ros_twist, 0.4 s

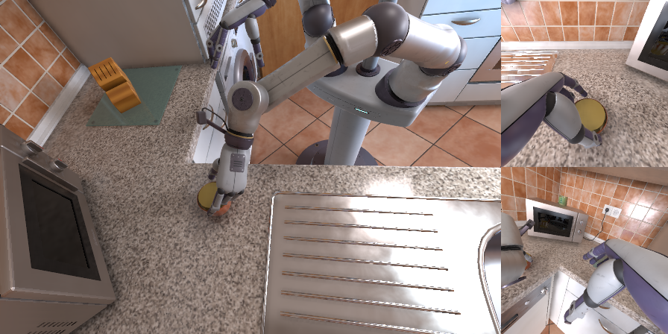R 467 -166 201, 42 14 -90, 74 -62 25, 106, tips 16 -12 136, 28 115 137, 5 116 138, -18 116 134. L 750 -17 58, 39 -39 -83, -64 -77 7, 51, tips 17 -1 137, 27 -102 138, 6 -35 94, -11 -30 85. Camera 826 296 601, -30 -45 -84, -67 73 -15

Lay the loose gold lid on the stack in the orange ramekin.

right_twist: {linear: {x: 0.000, y: 0.000, z: 0.000}, angular: {x: 0.00, y: 0.00, z: 0.00}}
right_gripper: {position: 0.106}
right_thumb: {thumb_x: 0.000, thumb_y: 0.000, thumb_z: 0.000}
right_index: {index_x: 0.000, index_y: 0.000, index_z: 0.000}
right_middle: {middle_x: 0.000, middle_y: 0.000, middle_z: 0.000}
right_ring: {ring_x: 0.000, ring_y: 0.000, ring_z: 0.000}
left_twist: {linear: {x: -0.044, y: 0.015, z: 0.123}, angular: {x: -0.02, y: -0.04, z: 0.00}}
left_gripper: {position: 0.052}
left_thumb: {thumb_x: 0.000, thumb_y: 0.000, thumb_z: 0.000}
left_index: {index_x: 0.000, index_y: 0.000, index_z: 0.000}
left_middle: {middle_x: 0.000, middle_y: 0.001, middle_z: 0.004}
left_ring: {ring_x: 0.000, ring_y: 0.000, ring_z: 0.000}
